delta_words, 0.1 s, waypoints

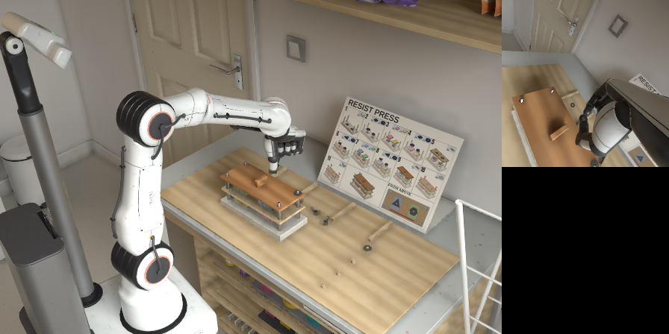R 24 1018 1504, -4 100 2, 28 -1 96, 6, tips 24 47 155, 26 83 157, 9 64 88, -15 61 79, -31 60 72. Base. Camera 1185, -3 56 83, 100 5 0

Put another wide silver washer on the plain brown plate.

R left 30 up 7 away 6 tipleft 1 close 5t501512495i501491495m500500500r500500500l501499500 B500500500
